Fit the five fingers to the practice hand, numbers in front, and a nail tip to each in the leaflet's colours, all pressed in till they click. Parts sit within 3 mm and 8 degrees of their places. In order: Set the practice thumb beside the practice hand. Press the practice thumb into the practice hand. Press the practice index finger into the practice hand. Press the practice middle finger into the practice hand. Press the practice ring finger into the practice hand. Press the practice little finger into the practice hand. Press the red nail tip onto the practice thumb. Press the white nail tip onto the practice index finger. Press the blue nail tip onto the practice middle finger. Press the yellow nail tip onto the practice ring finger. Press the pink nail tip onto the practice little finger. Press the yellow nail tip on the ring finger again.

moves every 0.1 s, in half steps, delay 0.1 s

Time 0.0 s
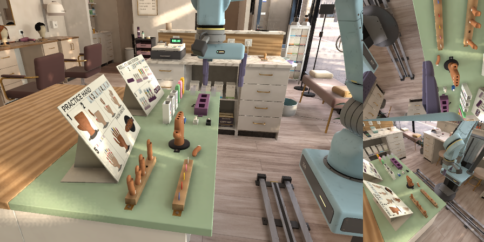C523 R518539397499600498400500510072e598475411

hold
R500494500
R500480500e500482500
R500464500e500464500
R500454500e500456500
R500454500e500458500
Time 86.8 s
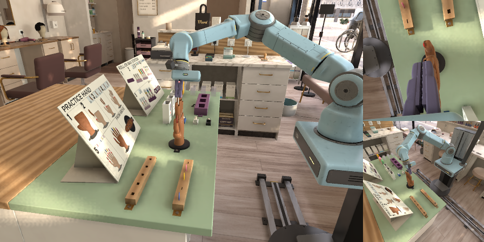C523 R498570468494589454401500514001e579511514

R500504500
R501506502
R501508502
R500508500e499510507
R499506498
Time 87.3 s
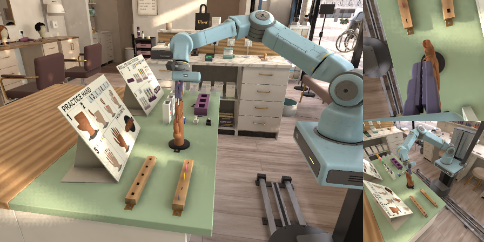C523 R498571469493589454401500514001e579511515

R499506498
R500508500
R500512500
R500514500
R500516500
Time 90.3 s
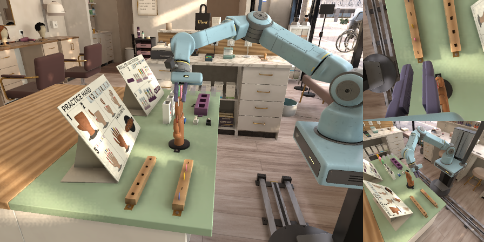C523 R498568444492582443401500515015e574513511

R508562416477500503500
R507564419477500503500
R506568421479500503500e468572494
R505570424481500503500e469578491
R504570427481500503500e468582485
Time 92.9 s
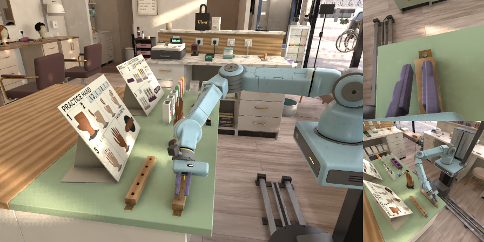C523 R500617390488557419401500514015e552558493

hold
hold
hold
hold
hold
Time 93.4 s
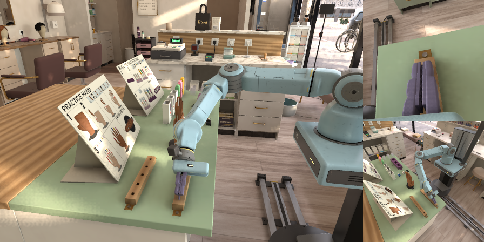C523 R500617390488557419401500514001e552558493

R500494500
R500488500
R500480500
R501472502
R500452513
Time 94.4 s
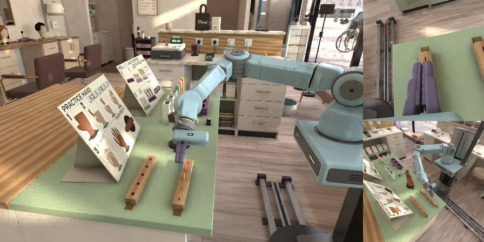C523 R500595403488558419401500515001e557546503

R498436586
R498436590e546480553
R500438589
R499440592
R498442590
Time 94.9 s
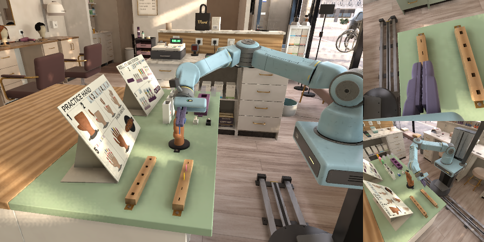C523 R500577427488558419401500514001e569538517

R497444593499500498500e539484534
R497448597e538490532
R498454599
R498464599
R498474604e529496522
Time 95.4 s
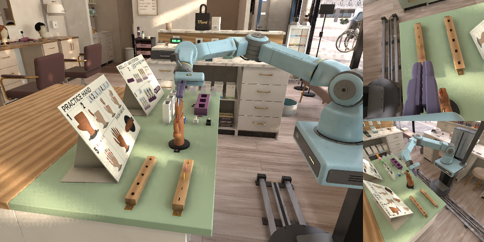C523 R500563454488557419401500515001e581532526

R499498601e524510522
R499520588e518520518
R499534556
R499534525
R499522507
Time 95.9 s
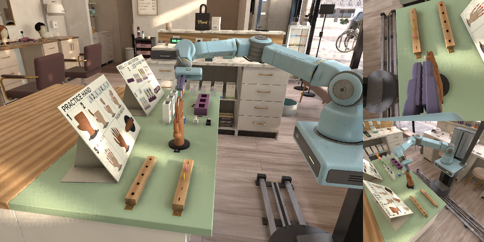C523 R500566476488557419401500514001e586535532

hold
hold
hold
R500502500
R500504500
R501506502
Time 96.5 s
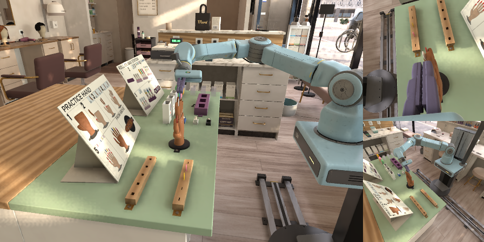C523 R500568476488557419401500514001e586536532

R501508502
R500506500
R499506498
R499508498
R500510500
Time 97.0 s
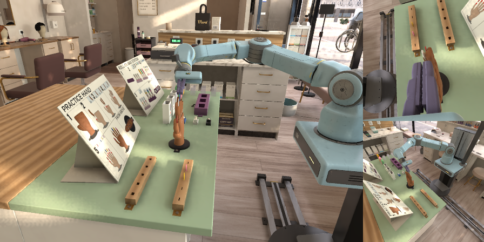C523 R500569476488557419401500514001e586537532

R500514500
R500516500
hold
hold
R500500500
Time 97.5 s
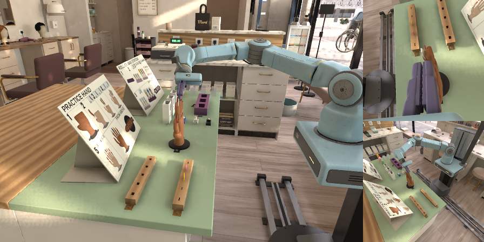C523 R500570476488557419401500514001e586538532

R500496500
hold
hold
R500498500
R500500500500500500510
R500502500500500500509
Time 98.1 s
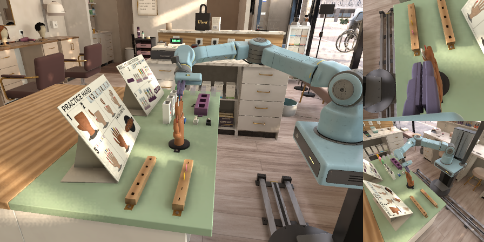C523 R500570476488558419401500514001e586537532

hold
hold
hold
hold
R498496501
R496490502
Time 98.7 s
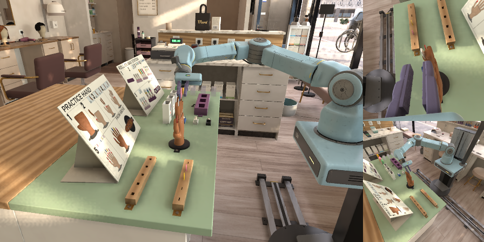C523 R500570476488557419401500514015e586537532

R496480500
R498470496
R500458482e499480494
R501456462503500501500e496478491
R502476432504500500500
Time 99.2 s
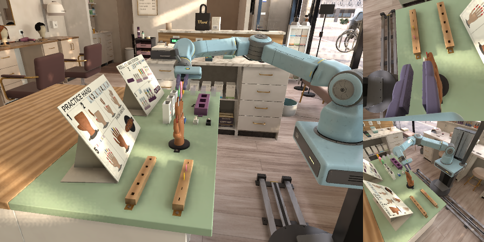C523 R499562474488558419401500515015e586533531

R508504411506500499500
R509532406508500498500
R510548408511500499500e477498480
R509562420511500499500
R509570424510500497500
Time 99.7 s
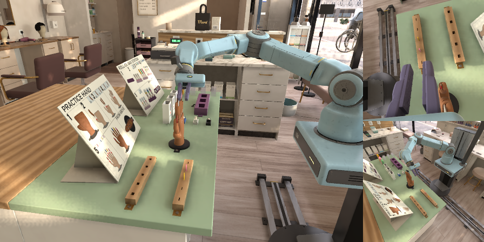C523 R501568450489564424401500515015e581529526

R510578426510500497500
R508580429511500499500e465514470
R507584434511500499500
R507584437509500500500
R506582439508500498500
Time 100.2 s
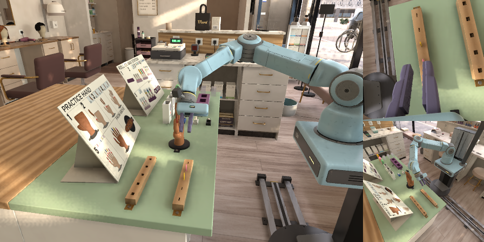C523 R503590431490571430401500514015e571532517

R503580443506500499500e460530460
R500566455
R500544473
R500522487
hold
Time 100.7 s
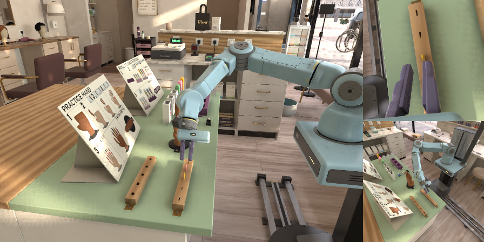C523 R504607419490574433401500515015e562539508

R500500500
hold
R502502499
R501512493
R499526485
R497536479
R497538481
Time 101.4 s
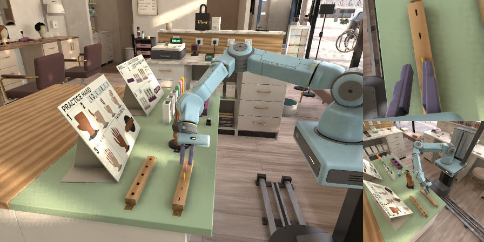C523 R504610417490574433401500515015e560541506

R501528484
R502516490
R504508496
hold
hold
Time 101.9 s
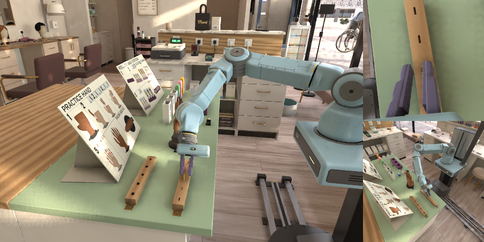C523 R504617413490574433401500515015e558544503

hold
R502500499500500500485
hold
R500500500
hold
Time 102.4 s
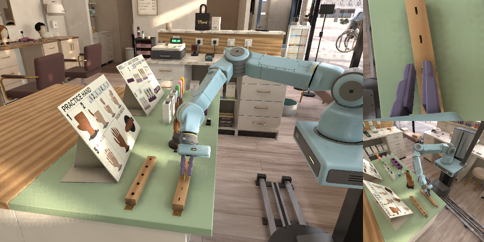C523 R504617413490574433401500515006e558544503

hold
hold
hold
hold
R500494500
R500488500
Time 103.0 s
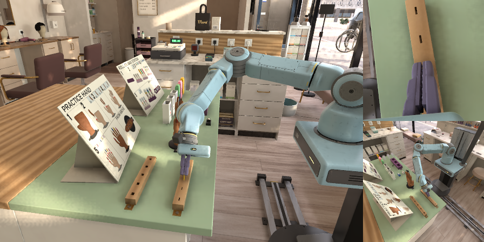C523 R504617413490574433401500515001e558544503

R500480500
R501472502e504488504
R501452511e513472513
R499434521e517462516
R500418531e525454523
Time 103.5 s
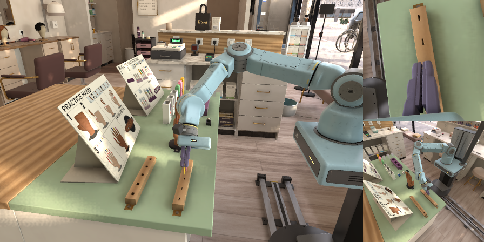C523 R504605415490574433401500515001e560537506

R500416540e532454529
R500416549e536458531
R499418556e538460532
R500422563e537464531
R499426565e540468532
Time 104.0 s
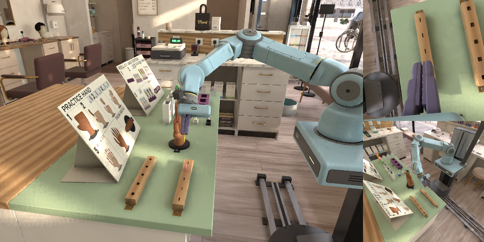C523 R504583429490574433401500515001e571525514

R499430570e539472530
R498436577e538476528
R497446580e537482526
R495448585e537484524
R497458589e531490523
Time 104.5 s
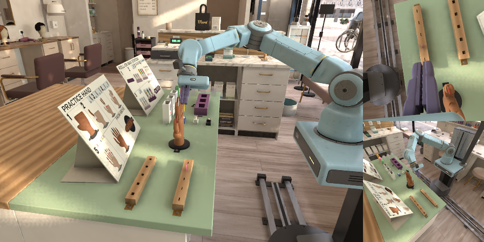C523 R504566451490573433401500515001e581519522

R497468593e529496523
R494482597e524504522
R491496596e515510517
R490516588e507520514
R490534574e502526513
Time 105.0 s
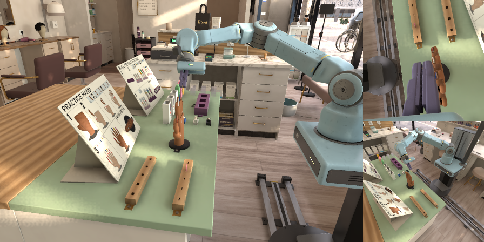C523 R502562476490573433401500514001e587521527

R492540546e498528510
R495534521e496522506
R497520504502500499500e496512502
hold
hold
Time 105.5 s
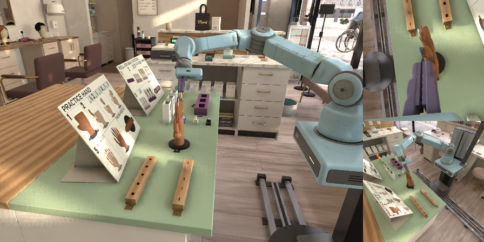C523 R501569483490574433401500514001e586526529

hold
R500500500
R498502501
R498506501
R500508500500502500500
R500506500
R500504500
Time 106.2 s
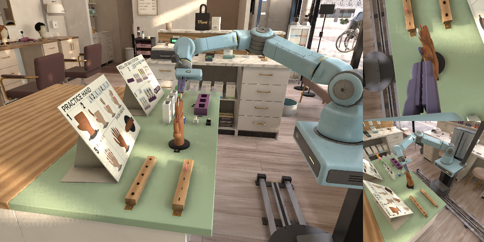C523 R501570483490574433401500515001e586526529

R499508498
R500510500
R500512500
R500514500
hold
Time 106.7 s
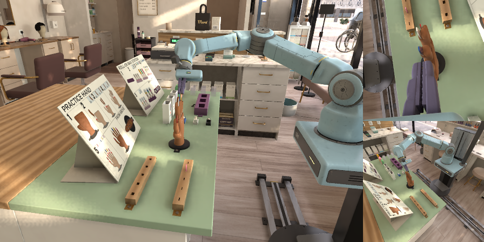C523 R501571483490574433401500515001e586527529

hold
R500506500
R500498500
hold
hold
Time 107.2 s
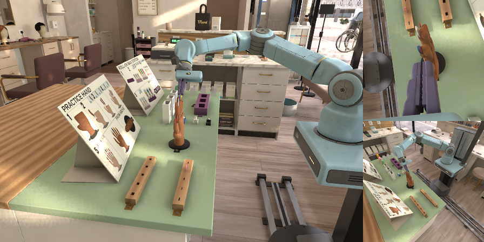C523 R501572483490574433401500515001e586527529

R500498500
R500500500500500500510
R500500500500500500509
hold
hold
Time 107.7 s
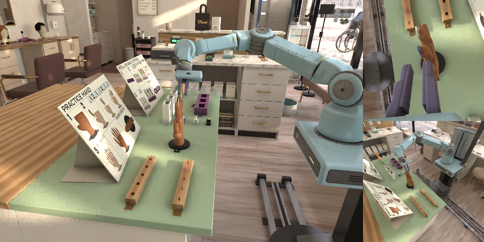C523 R501572483490574433401500515015e586527529

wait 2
R498496501
R496492500
R496480500
R499470498
R504460485
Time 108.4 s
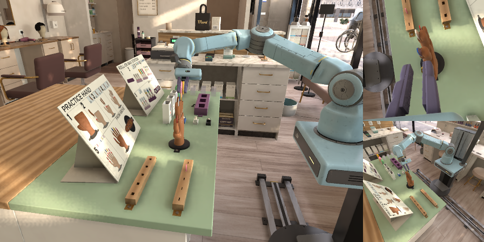C523 R500569483490574433401500515015e586525528

R506456463e503474492
R513474436503498501500e500478491
R517500418504500500500e496480488
R515526412504500500500e489492487
R514546415506500499500e480502486
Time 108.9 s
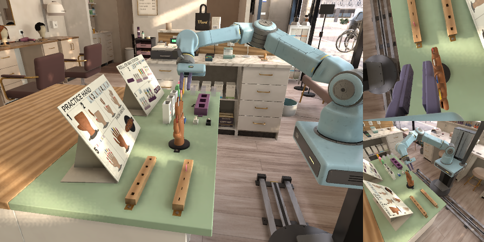C523 R503563468490576435401500515015e586519526

R512560420506500499500
R510566426506500499500
R507574432506500499500
R506578435506500499500e461524475
R505580437505500497500
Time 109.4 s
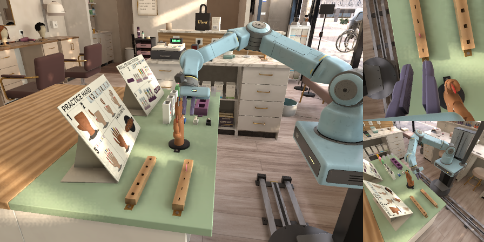C523 R505581447491580440401500515015e579521520

R504582440506500499500
R500582446
R498576452502498499500e461540470
R498560465502500499500e471534477
R498542479
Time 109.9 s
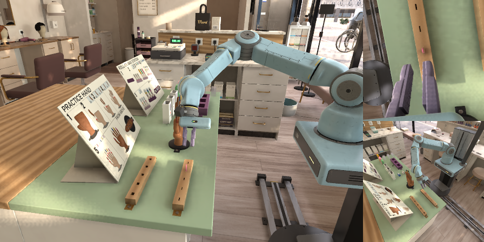C523 R506603432492582443401501514015e567529512

R500520491
hold
R500500500
hold
R499502498
R498514492
R497528486
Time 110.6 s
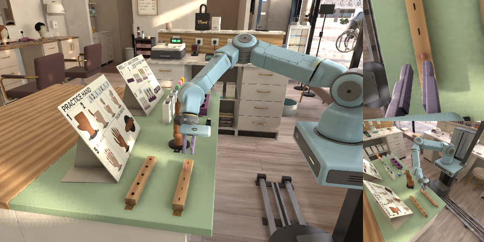C523 R505607430491582443401500515015e564532509

R498538483
R500538482
R502530486
R503518492
R503508496
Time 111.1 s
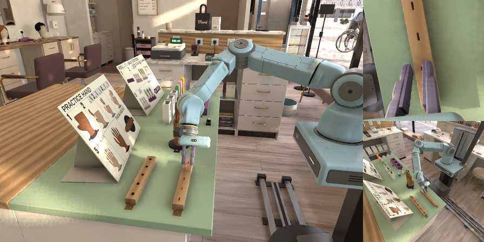C523 R505616425492582443401500515015e561537506

R504502498
hold
hold
R500500500500498500485
hold
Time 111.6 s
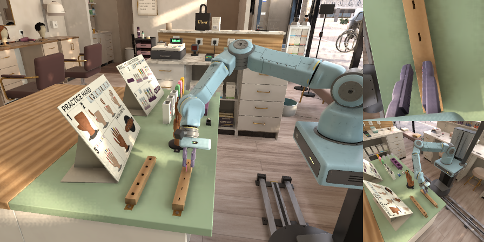C523 R506617425491582443401500515015e561537506

R500500500500500500500
hold
hold
hold
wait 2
R500496500
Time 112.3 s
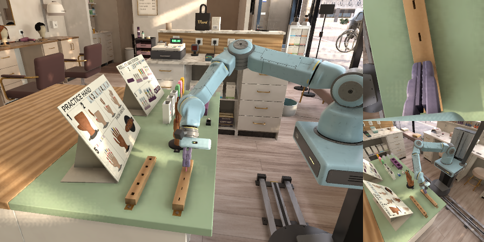C523 R506617425492582443401500514001e561537506

R500490500
R500480500e504492504
R499470503e508486507
R499450512e515472513
R500432522e525460519
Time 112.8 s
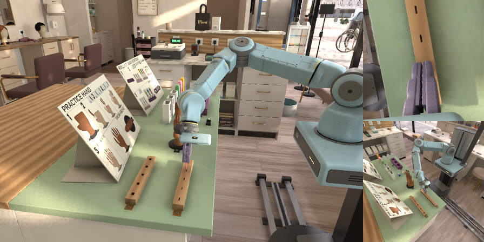C523 R506610426492582443401500515001e563533507

R501418538e533454526
R500414549e539454530
R501414555e542458531
R499420561e542464531
R497426566e541468529
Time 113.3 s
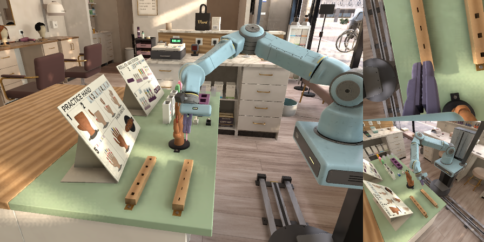C523 R506589438492582443401500514001e571523513

R498430572e540472527
R498436577e542476526
R497442584e538480523
R496452587e533488522
R495458594e530492521
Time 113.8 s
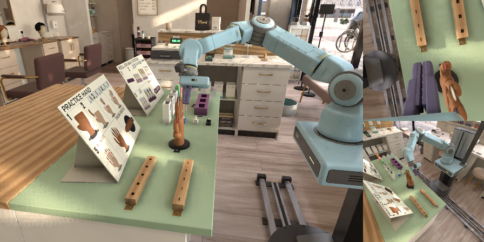C523 R505569462492582443401500514001e584515522

R494474597e523500520
R491488600e516510519
R488512593e508522516
R485530583e500530513
R488538553
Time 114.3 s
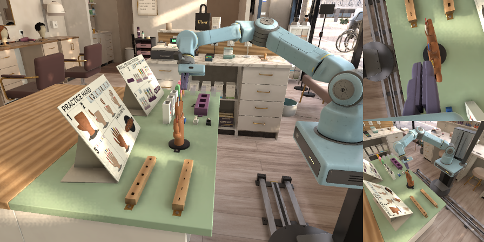C523 R503568487492582443401500514001e588519527

R495536525
R496520506
R498508501
hold
hold
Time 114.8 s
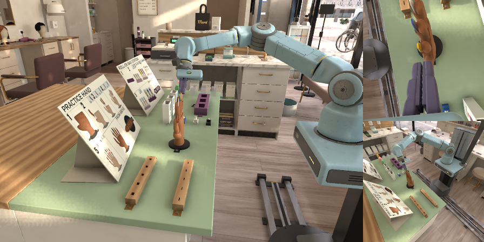C523 R502573491492582443401500514001e587522527

R500504500
R500506500
R500508500
R500508500
R500506500
R500506500
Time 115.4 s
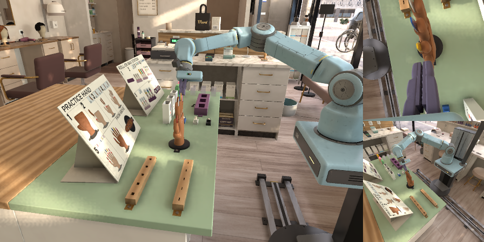C523 R502575491492582443401500514001e587523528

R500508500
R500512500
R500514500
R500516500
hold
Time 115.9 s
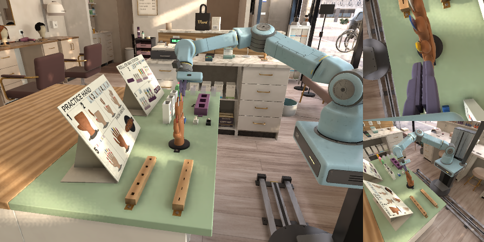C523 R502576491491582443401500514001e587523528

hold
R500502500
R500498500
R500496500
hold
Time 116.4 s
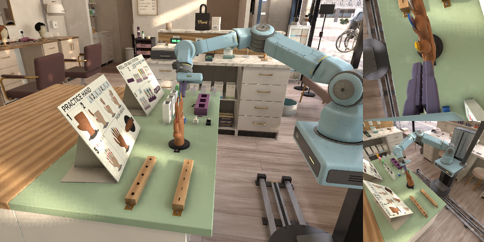C523 R502577491492582443401500514001e587523528

hold
R500500500
R500500500500500500510
R500502500500500500509
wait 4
R498496501
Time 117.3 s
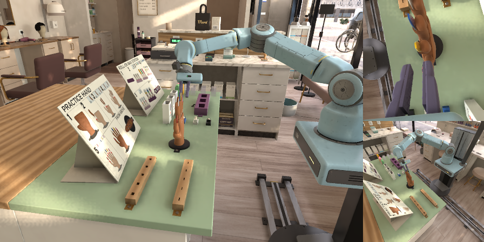C523 R502577491492582443401500514015e586523528

R496490502
R496480500
R497468499e500490496
R500456500
R501446502500500500530
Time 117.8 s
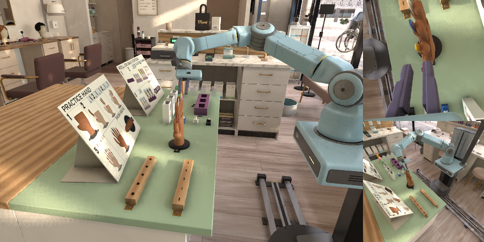C523 R501571491492582443401500514015e586520527

R500434500
R500432500
R500438500e503474487
R499452498
R497472499
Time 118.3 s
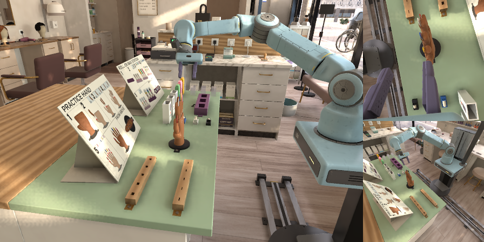C523 R501556491492582443401500514045e587513523

R500492500
hold
R500500500
R498498501498502501500
R496490515494502501500
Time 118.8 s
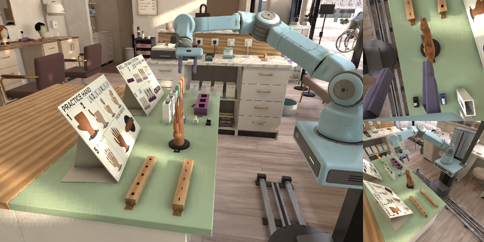C523 R501552491492582443401500514045e587511522

R494484529487500502470
R494504534479500503500
R497532526473500504500
R501548502467500505500
R505550473467500505500e512574539
